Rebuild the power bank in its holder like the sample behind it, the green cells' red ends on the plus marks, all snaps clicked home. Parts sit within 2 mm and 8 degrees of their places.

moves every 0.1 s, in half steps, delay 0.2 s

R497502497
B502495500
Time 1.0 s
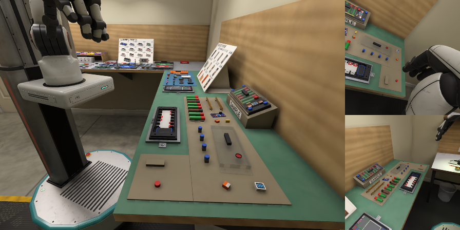C528 R442501357500600501593500463136t521485675i530648677m506649678r482650673l460647646e363424453

B505484500
B510469500
B514457500
B517450500
B518448500
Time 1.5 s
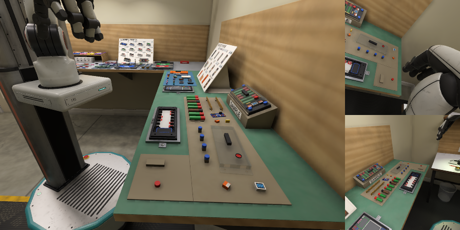C528 R440501344500600500593500463136t521484675i530648677m506649678r482650673l460647646e362424441

B516450499
B513460500
B509476500
B503492500
R503502503
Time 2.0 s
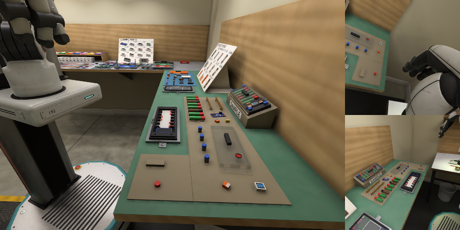C528 R439501321500600501593500463136t521484675i530648677m506649678r482650673l460647646e361424419

hold
hold
hold
hold
hold
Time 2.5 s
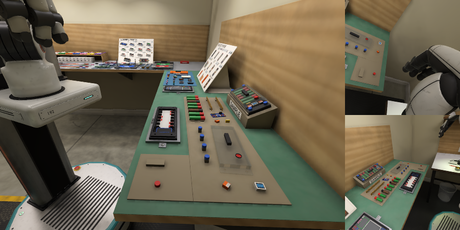C528 R439501321500600501593500463136t521484675i530648677m506649678r482650673l460647646e360424417

hold
R502506496
R502516496e495516509
R502528496e495530509
R500540497e493542511
R500546497e495544509
R502556499e495544509
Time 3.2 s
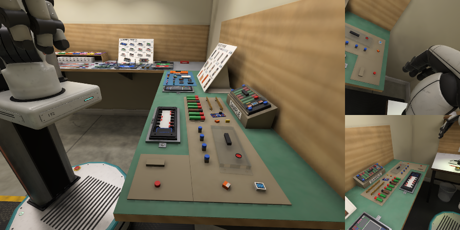C528 R439504321500600501593500463136t521484675i530648677m506649678r482650673l460647646e360427417

R503552497e495544509
R502542496e495544509
R502542496e495546509
R502544496e495546509
R500546497e495546509
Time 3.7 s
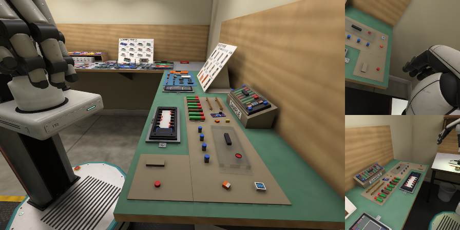C528 R439517321500600501593500463136t521484675i530648677m506649678r482650673l460647646e360438417

R500544497e495544509
R500544497e495544509
R502544496e495544509
R502546496e495546509
R502544499e495546509
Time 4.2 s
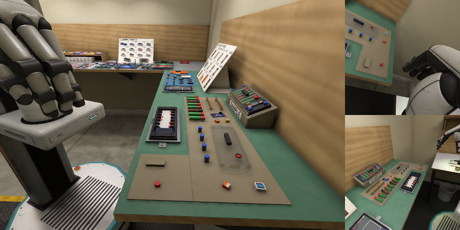C528 R439529321500600501593500463136t521484675i530648677m506649678r482650673l460647646e360451417

R502544499e495544509
R500542497e495544509
R502542496e495544509
R502540496e495544509
R500534497e495546509
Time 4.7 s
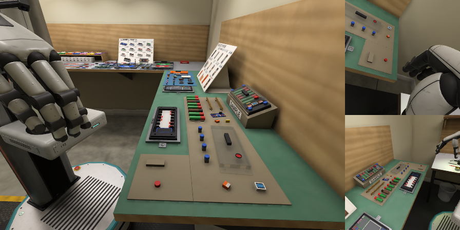C528 R439540321500600501593500463136t521484675i530648677m506649678r482650673l460647646e360460417

R500522497e493534511
hold
hold
hold
hold
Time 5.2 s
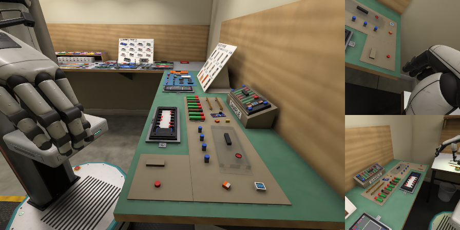C528 R439546321500600500593500463136t521484675i530648677m506649678r482650673l460647646e360469417

hold
hold
Ri498500500m500488500r500497501
Ri496500500m500457491r500465500l501486506
Ri493500499m501426462r501423476l505444506
Ri494500499m503431441r503418439l510413476
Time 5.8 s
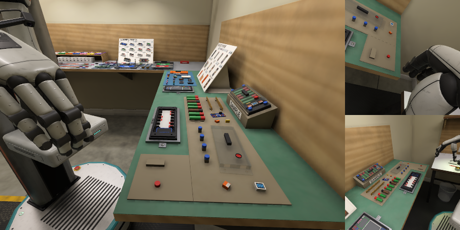C528 R439546321500600501593500463134t521485675i528648677m506631677r482639674l460644648e360469417

Rm505461441r504449424l508429440
Rm503488466r502485449l504467438
Rm500498488r501499480l501497464
Rm500499496l501501492
Rr500500498l501500497
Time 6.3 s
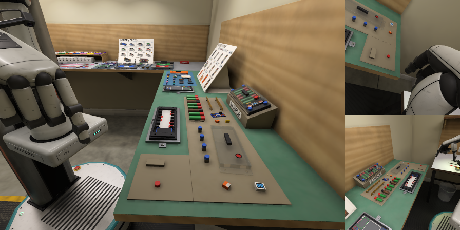C528 R439546321500600501593500463099t521484675i522648676m509562608r486557596l469554589e360469417

Rl501500497
Rl501500497
Rt500501501i499495502l500501498
R514504507500504500500t500506501i499486502
R518504509t500512502i500482502
R509504505500502500500t500514501
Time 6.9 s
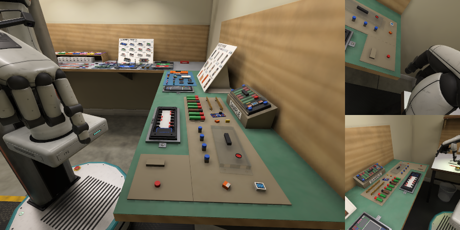C528 R439546321500600501593500463098t521484675i521646677m509561605r486557594l470555585e360469417

Ri500491500
Ri500489500
Rt500504499i500489500
R502504496t500509500i500490500
Rt500512500i500489493
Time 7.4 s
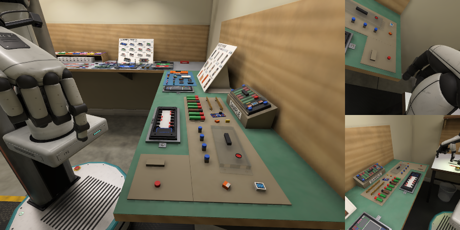C528 R441546322500600501592500461070t521500677i521622678m509561605r486557594l469555585e359469418

R502504496t500510500i500489488
R502506493t500510500i502489481
Rt500510498i502491485
Rt500510493i501496491
Rt500510486i500498497
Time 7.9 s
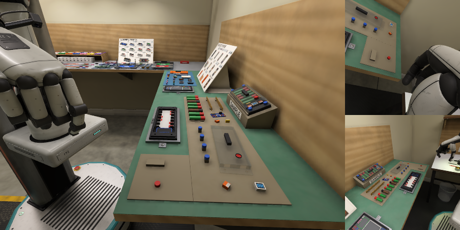C528 R441547322500600501592500461045t521516677i523603662m509561605r486557594l469555585e359469417

Rt501511480
Rt501510488i500498500
Rt500509501i501490497m500500497r500501498l501501498
R503504497t500499501i500499500m500501500r500500501l501500500
R527506504500504500500t500502498i500497499m500501500r500500499l500500499
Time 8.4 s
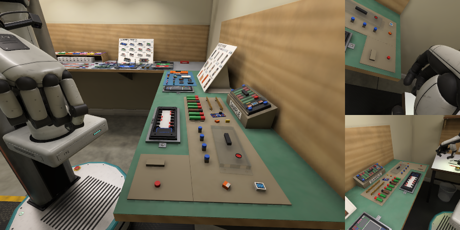C528 R441547322500600501592500461027t523532657i523599656m509561605r486557594l469555585e359469417

R556506511500510500500t501498495i499505502m500500502r500500501l500500501
R580508521500514500500t501500496
R592508530500516500500r500500501
R597510539500518497500t500500498
R593508540500520497500
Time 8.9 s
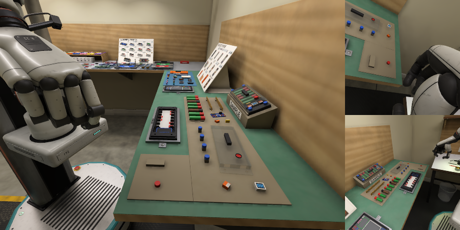C528 R451547324499600501589501455024t523534656i524598656m509562605r486557593l469556584e357468413

R591510546500522497500
R586512550497522497500
R579512554497522497500
R577514558500524497500
R577514564500526497500
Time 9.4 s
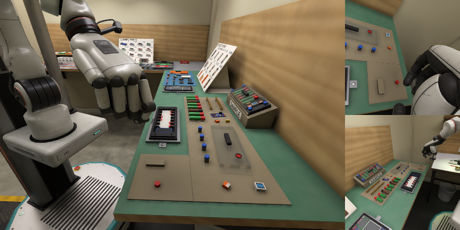C528 R475550336499600500579501439025t523534654i523599657m509562606r486557594l470556585e359466401

R576516566500528497500
R579514570500528497500
R579516567502526499500
R578516565502526499500
R578516568502528499500
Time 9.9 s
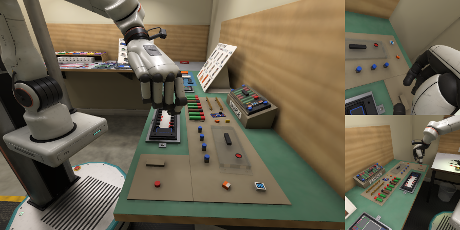C528 R498553356500600499559499419025t523534654i523599657m509562606r486557594l470556585e378465393

R579516570502528499500
R578516568500526500500
R578516568500526500500
R578516568502526499500
R579518567502526499500
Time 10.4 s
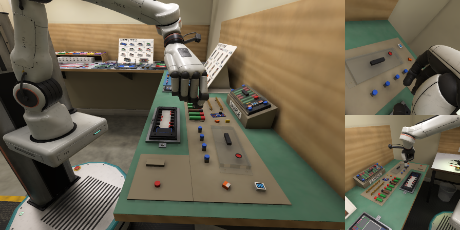C528 R519556375500600498536498407025t523534654i523599657m509562606r486557594l470556585e405471397

R579518567500526500500
R575522565500526500500
R567528556502522499500
R562536552503520500500
R556554545503518500500
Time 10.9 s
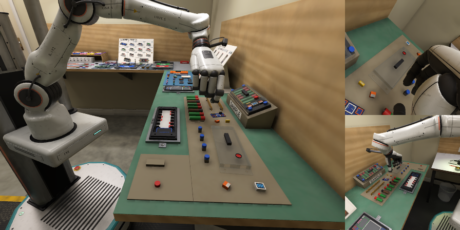C528 R538559392500600497513497401025t523534654i523599657m509562606r486557594l470556585e428485405

R545570535502514499500
R528564518502508499500
R512548505
R503524497
hold
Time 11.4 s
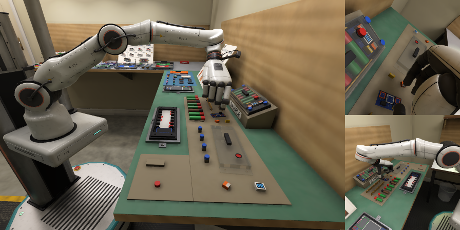C528 R551574404500600497497497400025t523534654i523599657m509562606r486557594l470556585e447509412

hold
R502502496500500500500
hold
hold
hold
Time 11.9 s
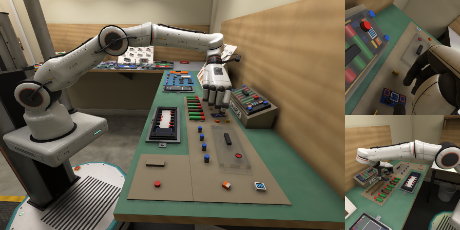C528 R551576404500600498498498400025t523534654i523599657m509562606r486557594l470556585e447509412

hold
R500502500
hold
hold
R500502497
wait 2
R503520497
R503536497501500502500
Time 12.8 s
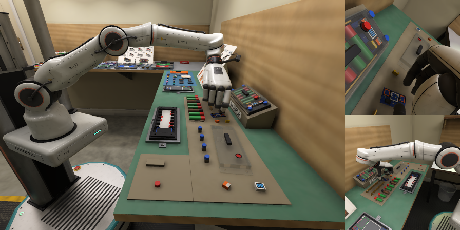C528 R551575404500600498498498400025t523534654i523599657m509562606r486557594l470556585e446508412

R503542497
R500532497
R500518497
R500508497500500500500
Ri500501500
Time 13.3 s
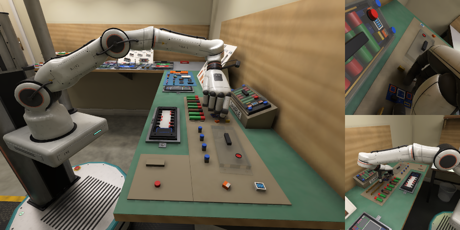C528 R551583404500600498498498400024t523534654i524598656m509562606r486557594l470556585e447510412

hold
Rt501504500i500498500
Rt501506501i500496501
hold
Ri500496500
Ri500495500
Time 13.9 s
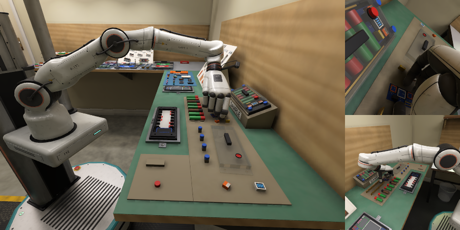C528 R551583404500600498498498400018t524539655i524596656m509562606r486557594l470556585e448510412

Rt500501500i501495500
Rt500502500i500495500
Rt500503500i500495500
Rt500498500
Ri501495500
Ri501495500
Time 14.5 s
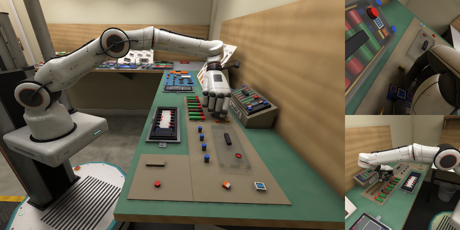C528 R551582404500600498498498400014t524540655i525590657m509561606r486557594l470556585e447510412

Ri501495500
Rt500501500i500495500
Ri500495500
Ri501495500
Ri501494499
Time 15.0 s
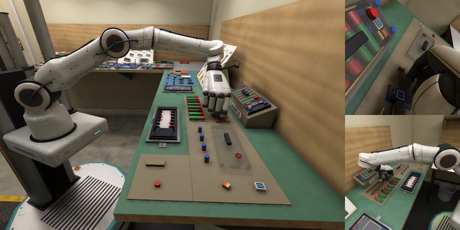C528 R551582404500600498498498400015t524537655i525586657m509561606r486557594l470556585e447510412

hold
Ri501494499
hold
hold
Ri500494499
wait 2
